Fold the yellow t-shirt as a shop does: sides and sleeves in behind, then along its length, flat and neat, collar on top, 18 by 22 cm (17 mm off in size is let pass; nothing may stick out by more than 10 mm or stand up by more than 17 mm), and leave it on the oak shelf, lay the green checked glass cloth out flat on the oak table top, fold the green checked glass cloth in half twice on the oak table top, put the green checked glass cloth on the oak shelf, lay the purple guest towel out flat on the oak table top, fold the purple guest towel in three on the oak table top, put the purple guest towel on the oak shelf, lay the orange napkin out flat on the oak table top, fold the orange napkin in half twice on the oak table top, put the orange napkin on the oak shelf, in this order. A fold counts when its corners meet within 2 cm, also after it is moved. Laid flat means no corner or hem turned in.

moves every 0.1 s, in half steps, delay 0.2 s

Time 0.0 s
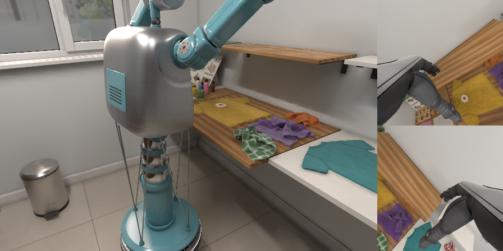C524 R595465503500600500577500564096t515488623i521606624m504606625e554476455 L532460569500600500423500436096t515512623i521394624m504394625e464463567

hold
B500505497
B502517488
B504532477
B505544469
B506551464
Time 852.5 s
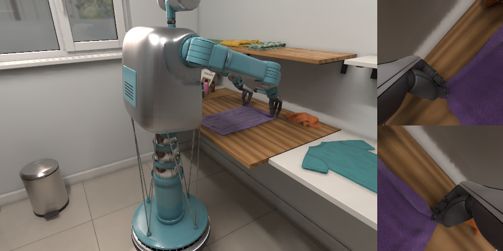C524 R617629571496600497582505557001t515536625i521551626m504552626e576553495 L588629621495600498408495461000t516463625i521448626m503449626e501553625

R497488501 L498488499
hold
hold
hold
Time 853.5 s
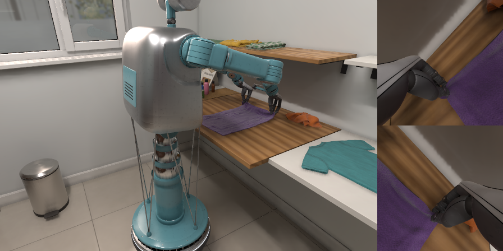C524 R616624570496600497583504555001t515536625i521551626m504552626e578550492 L587624620496600498409496459000t516463625i522448626m503449625e500550628

R475466483505506491500 L477466484505490491500
R473468482505506491500 L474468485505492491500e480484523
R472470481506504490500e509488468 L471470483506494490500
R467474481507502488500e506490469 L467474481507496488500
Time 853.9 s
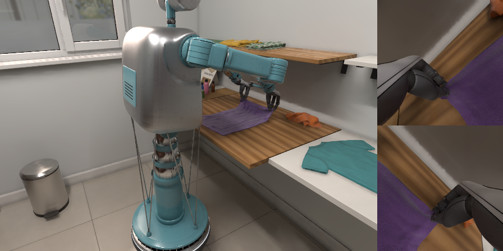C524 R612618568502600501585498552001t515536625i521551626m504552626e580548485 L583618618502600501412502453000t515463625i522448626m503449625e495548632

R464478479507502488500 L464478479507498488500
R462484478507500488500 L462484478507500488500
R462488478508500486500 L462488478508500486500
R462494478509500484500 L462494478509500484500
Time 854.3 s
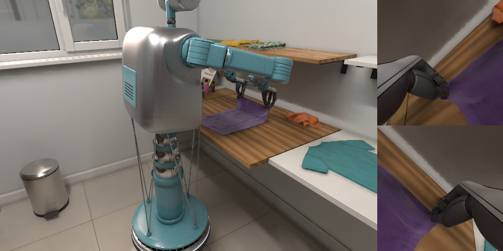C524 R605612564511599506586488549000t515536625i521551626m504552626e581547478 L577612614511599506414512451000t515463625i522448626m503449626e490547637

R460502477509500484500 L460502477509500484500
R460510477509500484500e494520483 L460510477509500484500e482520503
R460516477509500484500e494522487 L462516478509500484500e484524500
R464520479509500484500 L464520479509500484500e486530496
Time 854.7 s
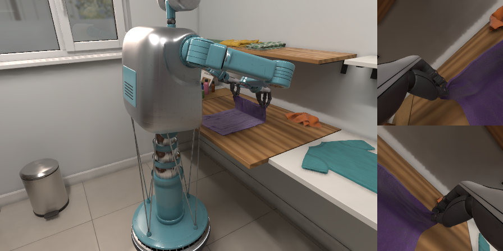C524 R597610559522597512584475548000t515536625i521551626m504552626e581550472 L569610610522597513416525452000t515463625i522448626m503449626e485550639

R465526480509500484500 L464526479509500484500e485534494
R467530481509500484500 L467530481509500484500e487534490
R471532483508500486500 L471532483508500486500
R473532487507500488500 L474532485507500488500
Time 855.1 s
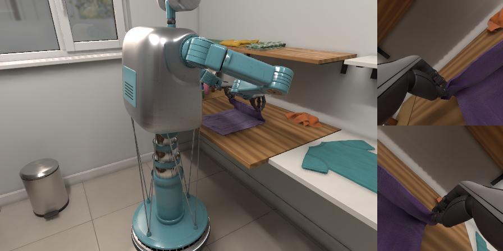C524 R590614555533592519580462546000t515536625i521551626m504552627e579555469 L561614605533593519420538454000t515463625i522448626m503449625e481556639

R477528487504500489500 L477528487507500488500
R484520491502500492500 L486520492505500491500
R491512495503500495500 L491512495
L497506498
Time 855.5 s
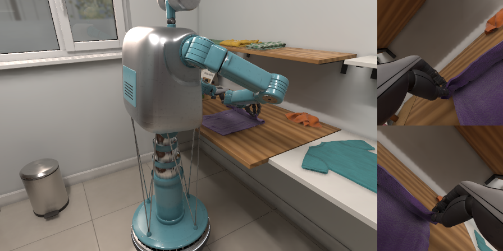C524 R584620552542588524576452544000t515536625i522551626m504552627e575563468 L556620602542588524424548456000t515463625i522448626m503449625e479563637

hold
hold
L500500500501500498500
hold
hold
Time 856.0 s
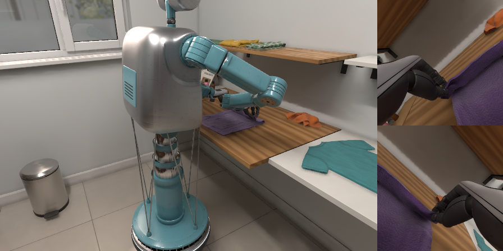C524 R583622551544587525575450543000t515536625i522551626m504552627e574564468 L555622601543587525425550457000t515463625i522448626m503449625e478564636

hold
R500496500 L500496500
R500492500 L500490500
R499482497 L498482499
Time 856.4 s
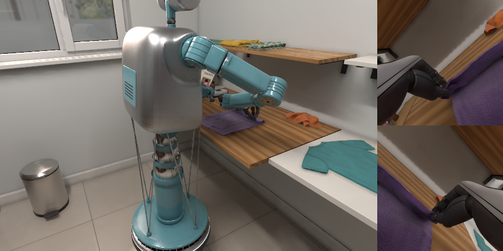C524 R583622551543587525575450543000t515536625i522551626m504552627e575564468 L555622601544586525425550457000t515463625i522448626m503449626e478565636

R499476497 L497476498e505486507
R499472497 L495472497
R498474496e508484498 L493474496
R491482492 L490482494
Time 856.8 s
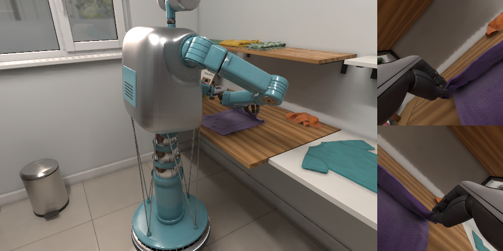C524 R583618551543587525575450543000t515536625i522551626m504552627e575563468 L554618601544586525425550457000t515463625i522448626m503449626e479563637

R485494489 L484494491
R480506486 L479504488
R477512487 L477512487
R481518489 L481520489
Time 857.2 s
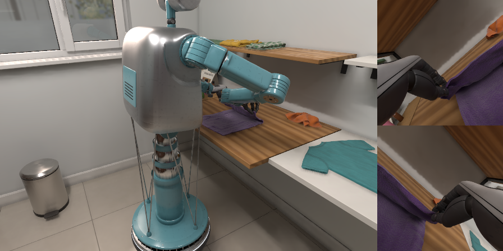C524 R581615549543587525575450543000t515536625i522551626m504552627e576561467 L551615599544586525425550457000t515463625i522448626m503449626e478562638

R483522493 L484524491
R486526492 L486526492
R488526493 L488524493
R491520495 L491518495e503506495
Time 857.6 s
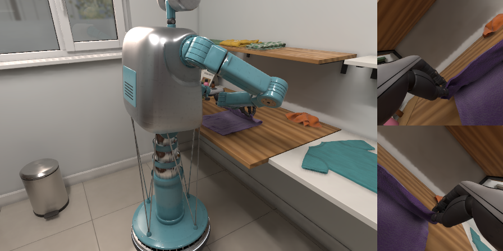C524 R577619547543587525575450543000t515537625i522551626m504552627e574565466 L547619597544586525425550457000t515463625i522448626m503449626e477565636

R497510498 L495510497
R498506499e501498505 L498506499
hold
L500500500
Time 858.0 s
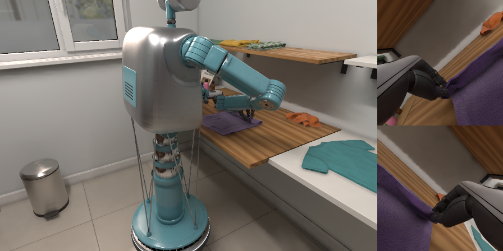C524 R575622546544587525575450543000t515537625i522551626m504552627e573567466 L546622596544586525425550457000t515463625i522448626m503449626e477567635

hold
hold
L500502500499500502500
R499502497499500502500 L498504499
R498508496498500503500 L497506498498500503500
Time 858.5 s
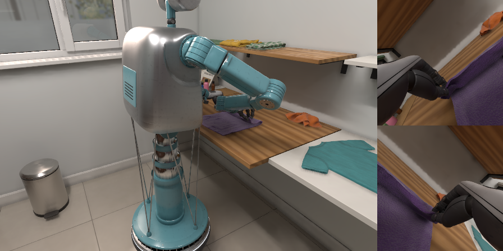C524 R575623546543587525575450543000t515537625i522551626m504552627e573567467 L546623596544586525425550457000t515463625i522448626m503449625e477567635

R495512497497500505500 L495512497497500505500
R493516496496500507500 L493516496496500507500
R491516495495500509500 L490516497495500509500
R491516495495500509500 L491514495496500507500
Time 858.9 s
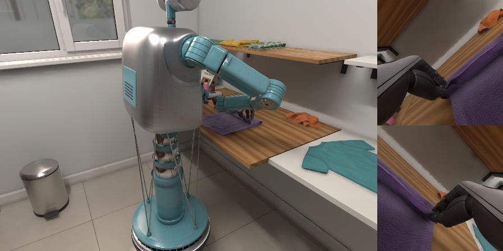C524 R574624546541588523576453544000t515536625i522551626m504552627e573567466 L545625595541588523423547456000t515463625i522448626m503449625e477567635

R493514496496500507500 L493514496497500505500
R497510498 L497510498497500505500
R498504499499500502500 L498506499
hold
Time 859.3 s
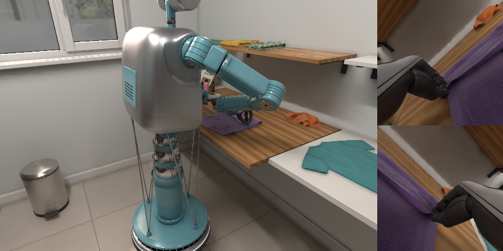C524 R573628545536591521579458545000t515536625i521551626m504552627e573568466 L543628594536591521421542455000t515463625i522449626m503450625e476568635

hold
R500500500
hold
R500500500499500502500t505539480 Li496528485
R498500499497500505500t503528487i498482491m500492494 L498500499498500503500t504470486i497518491m502506496
R497500498496500507500t501506496i499501498m500506498 L497498498495500509500t501493496i499497499m501492499
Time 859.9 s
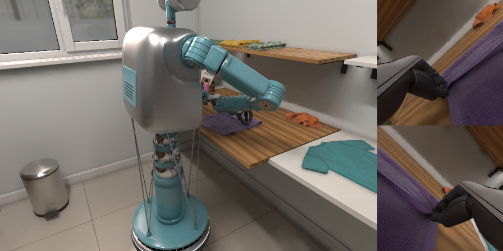C524 R572628544535591520579459545000t515536625i521551626m504552627e572568466 L543628594536591520421541455000t515463625i522449626m503450625e476568635

R495500497495500509500t500490500i500515500m500512498 L497498498494500510500t500511499i499490498m501483500
R495500497494500510500t501487500i501520500m500515499 L495500497494500510500t500514499i499481500m500484500
R497498498494500510500t501485501i501517499m500514500 L495500497495500509500t500516500i499483499m500487501
R497498498494500510500t500493500i500506499m500506500e508488502 L497498498495500509500t500507500i500491500m500495500e507488504
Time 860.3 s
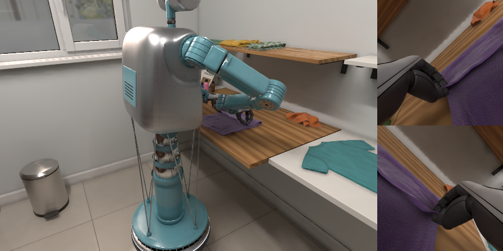C524 R571628544530594517581465547011t515534624i521559626m504561625e573567466 L542628594530594517419535453010t515466624i521442625m504438625e476567636

R495500497494500510500t500498501i500499500m500501501 L497500498494500510500t500501500i500499500m500499500
R497500498495500509500t500501500 L497500498494500510500
R497500498495500509500 L495500497494500510500i500502500
R497500498495500509500t500501500 L495498497495500509500i500501500
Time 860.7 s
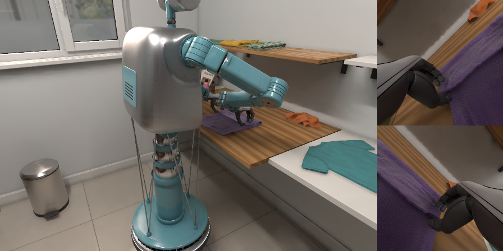C524 R570628543523596513584474548031t515523624i521570625m504570625e574565466 L541628593523596513416527452030t515476624i521430625m504431625e476565637

R497498498496500507500 L498500499497500505500
L500500500
R500500500
hold
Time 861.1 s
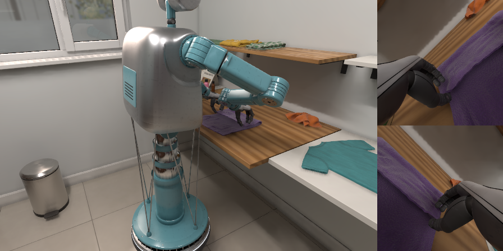C524 R569628543518598510585480549029t515525624i521569626m504569626e575564465 L540628593518598510415521451029t515475624i521431625m504431625e476564637

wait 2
R498500499 L498500499499500502500
R495500497499500502500 L495500497498500503500
R488498493496500507500 L490498494496500507500
R483498490494500510500 L483498490494500510500
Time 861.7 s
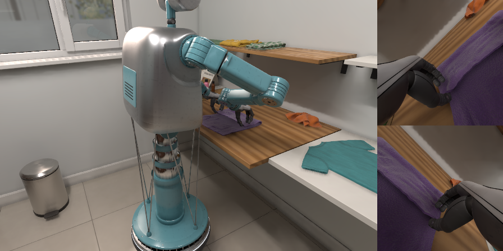C524 R569628543518598510585480549029t515525625i521569626m504569626e575564465 L540628592518598510415520451029t515475624i521431625m504431625e476564637

R477496487493500512500 L477496487495500513500
R476494486492500514500e504490500 L474494485495500513500
R476490486493500512500e504488500 L474490485493500512500
R476488486494500510500 L476488486493500512500
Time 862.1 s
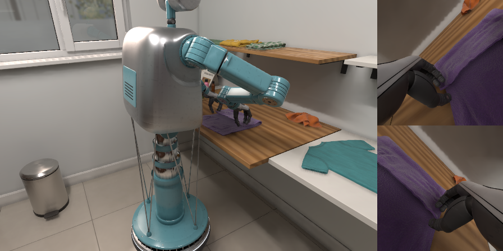C524 R565628540510599506586488550029t515525625i521569626m504569626e575563464 L535628590510599506414512451029t515475624i521431625m504431625e476564638

R476484486494500510500 L477484487494500510500
R477480487495500509500 L477480487496500507500
R479478488497500505500 L479478488497500505500e504490505
R481476489498500503500 L481476489
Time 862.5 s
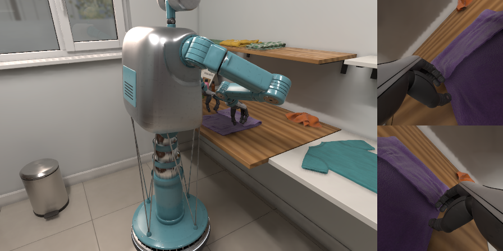C524 R559625537502600501587498550029t515525625i521569626m504569626e576561464 L530625587502600501413503450029t515475624i521431625m504431625e476562639

R483478490 L483478490499500502500
R486480492 L486480492
R490486494 L491486495
R495492497 L495492497
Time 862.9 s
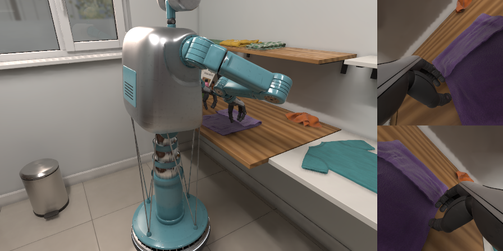C524 R555620535500600500587500550029t515525625i521569626m504569626e576560463 L526620585500600500413500450029t515475624i521431625m504431625e476561639

hold
hold
hold
B495500500
B483500499
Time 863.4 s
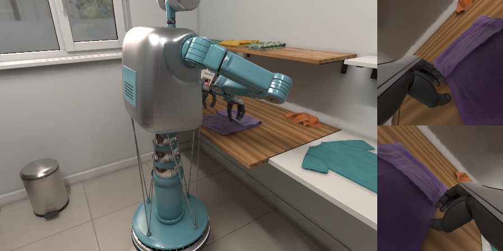C524 R554618534500600500587500550029t515525625i521569626m504569626e576560463 L525618584500600500413500450029t515475624i521431625m504431625e476561639

B468500499
B459499499
B459499499
B470500499
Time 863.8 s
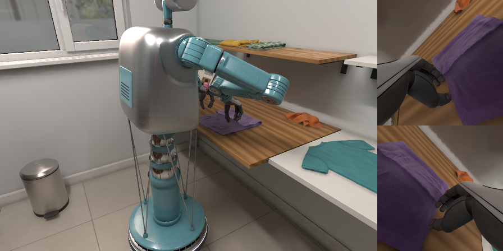C524 R548618531500600500587500550029t515525625i521569626m504569626e570560460 L519619581500600500413500450029t515475624i521431625m504431625e470561636

B487500499
hold
hold
hold
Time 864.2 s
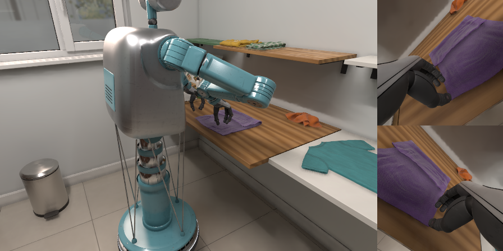C524 R536618523500600500587499549029t515525625i521569626m504569626e558560452 L507618573501600500413501451029t515475624i521431625m504431625e459561629

hold
hold
hold
hold
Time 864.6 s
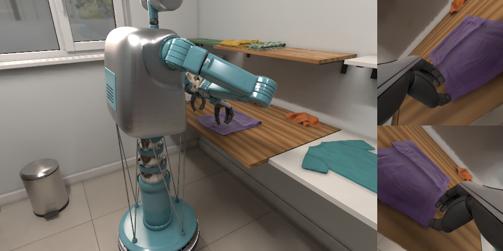C524 R537618524500600500587500549029t515525625i521569626m504569626e559560453 L508618574500600500413500451029t515475624i521431625m504431625e460561629

hold
L509500505
L520502514499500502500
L536502525497500505500
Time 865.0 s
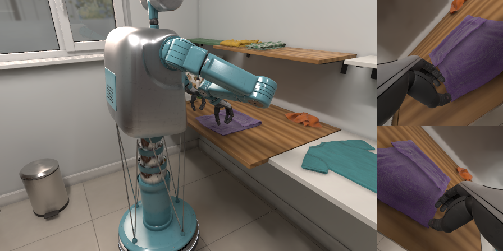C524 R537618524500600500587500549029t515525625i521569626m504569626e559560453 L508618574500600500413500451029t515475624i521431625m504431625e460561629

L548504532496500507500
L555504536496500507500
L557502537496500507500e511476504
L557502537497500505500e514476503
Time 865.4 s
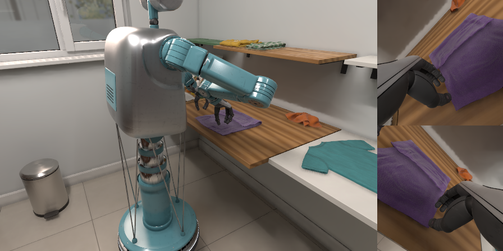C524 R537618524500600500587500549029t515525625i521569626m504569626e559560453 L515619578497600499413497451029t515475624i521431625m504431625e460558630

L557504537495500504500e516482500
L554508535495500504500
L548512532497500505500
L537520523
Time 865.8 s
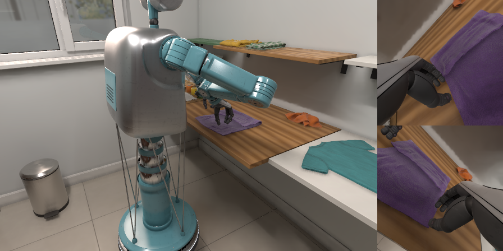C524 R537618523500600500587500549029t515525625i521569626m504569626e559560453 L527620586492600496413491451029t515475624i521431625m504431625e462554631

L526530515
L514532508
L504528505500500500500
L497522498
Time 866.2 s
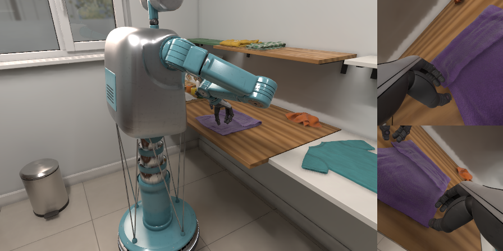C524 R537618524500600500587500549029t515525625i521569626m504569626e559560453 L535624591489599494414488451029t515475624i521431625m504431625e465554629

L491514495
L490510494
L488508493
L490508494
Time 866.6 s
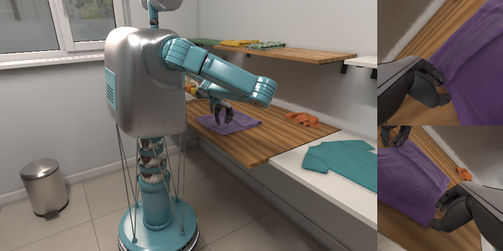C524 R537618524500600500587500549029t515525625i521569626m504569626e559560453 L535629591489599494414488451029t515475624i521431625m504431625e465557628

L491506495
L493504496
L493504496
hold
